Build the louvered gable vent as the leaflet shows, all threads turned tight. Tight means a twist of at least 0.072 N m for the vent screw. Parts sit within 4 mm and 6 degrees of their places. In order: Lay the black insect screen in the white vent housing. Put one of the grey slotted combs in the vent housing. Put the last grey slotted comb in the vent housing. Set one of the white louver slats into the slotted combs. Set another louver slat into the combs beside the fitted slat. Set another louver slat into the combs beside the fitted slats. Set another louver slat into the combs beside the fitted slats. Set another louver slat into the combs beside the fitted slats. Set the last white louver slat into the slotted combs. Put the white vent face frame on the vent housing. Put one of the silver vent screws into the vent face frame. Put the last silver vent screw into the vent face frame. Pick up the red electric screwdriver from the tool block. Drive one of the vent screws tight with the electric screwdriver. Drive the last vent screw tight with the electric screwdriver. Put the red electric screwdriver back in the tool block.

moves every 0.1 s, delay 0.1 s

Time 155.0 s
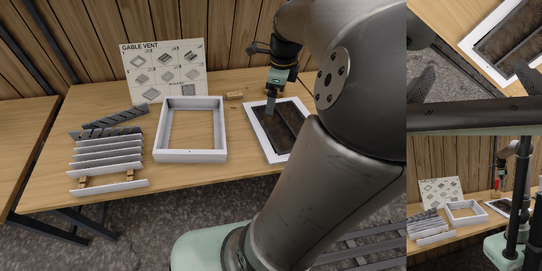C552 R558599363514599504545490589110e534520274

hold
R503504502501502501500
R507509506503504502500
R514518513506507504500
R520527518509511506500
R527535524511515508500
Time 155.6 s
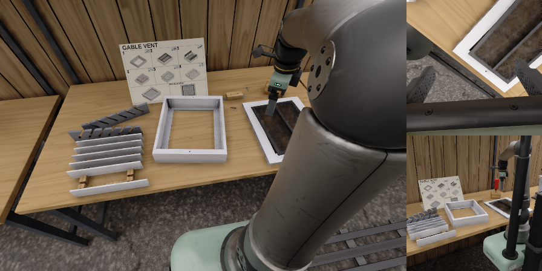C552 R563605367510599510552486584110e534520277

R531541528513517510460
R534544530514518511460
R536544531514518512460
R536544531514518512464
R536544532514518513500
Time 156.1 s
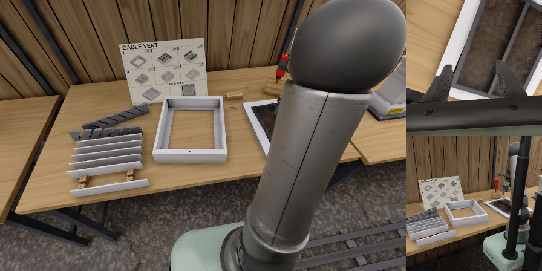C552 R580628383498595532579482558044e537525297

R535543531513518514500
R535543530513517515500
R531540527512515514500
R526536522510513512500
R517530516507508508500
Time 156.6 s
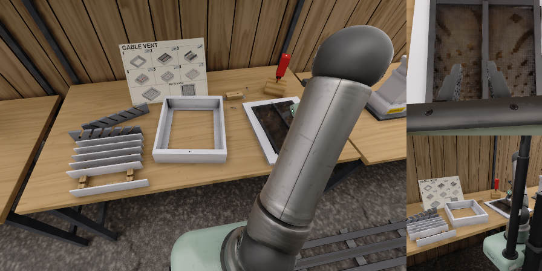C552 R599651398488583554596496528034e558540316

R508522509504504504500e515516512
R502513504
hold
hold
hold
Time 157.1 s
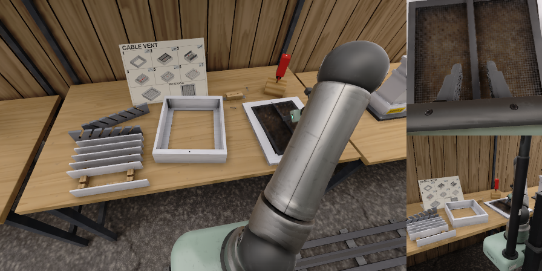C552 R602660402487580559598500522034e566548322

R500501500
R500507500
R499514501
R499517501
R500515500
R500508500
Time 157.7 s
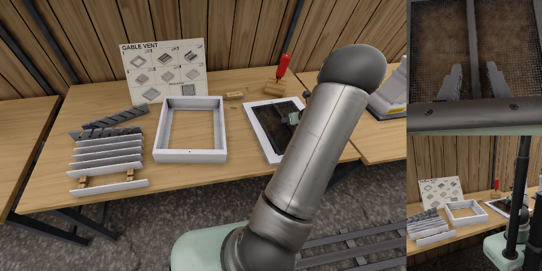C552 R602665402487580559598500522034e568550323

hold
hold
R500500500500500500466
hold
hold
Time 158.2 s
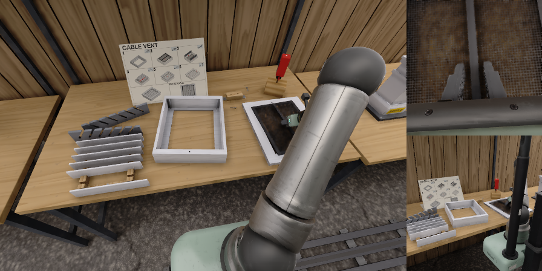C552 R602667402487580559598500522012e569551324

hold
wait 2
R500491500
R498481500
R487472499500501500500
R473469498500502500500
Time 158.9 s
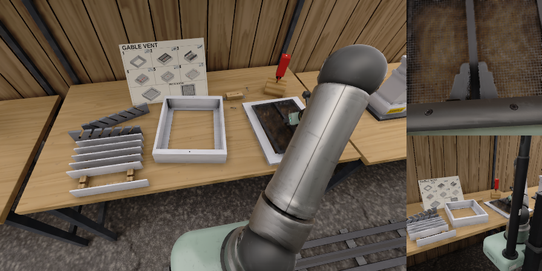C552 R602663402487580559598500522011e568549323

R458472498499502500500
R448478498499503500500
R443483497500503500500
R442485496500503500500
R442488497500503500500
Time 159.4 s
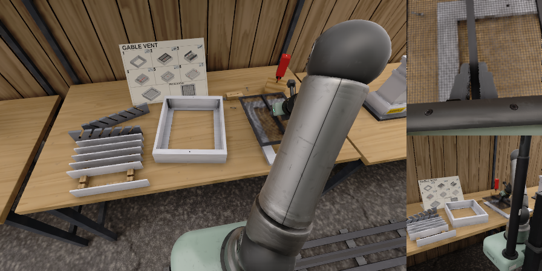C552 R579650401490580559599500517011e553536313

R441490498500503500500
R441491497499503501500
R441492497499503501500
R441494497500503500500
R441496497500503500500
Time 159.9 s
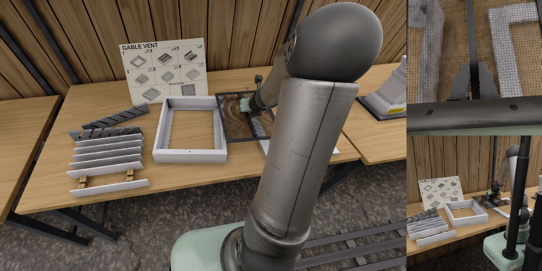C552 R546644399494581559600500510011e539529305

R440497497500503500500
R440499497500503500500e485501500
R440501497500503500500e486503504
R442503498499503501500e482505507
R445504497499502501500e480506509
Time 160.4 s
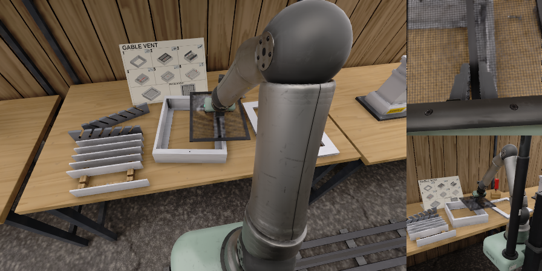C552 R513643398499581559600500503011e529529304

R451506497500502500500e481507510
R463509498500502500500
R475513499500501500500
R487514499
R494514500
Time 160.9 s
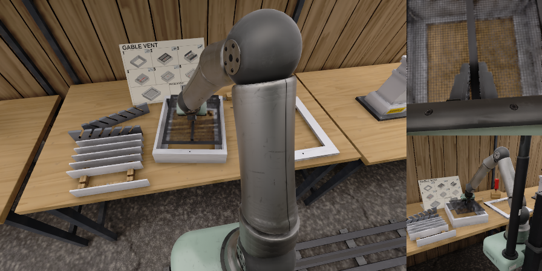C552 R489649397501581558600500499011e519534311

R498509500
hold
R501499499500501500500
hold
hold
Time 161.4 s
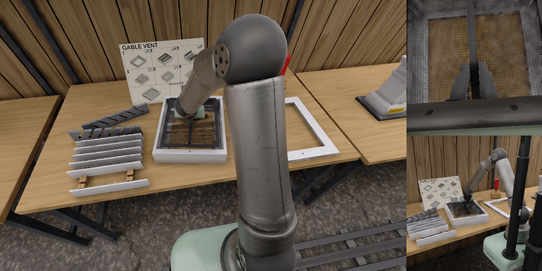C552 R488652397501581558600500498011e518535312

R501500500
R501501500
R501504500
R500505500
R500504501
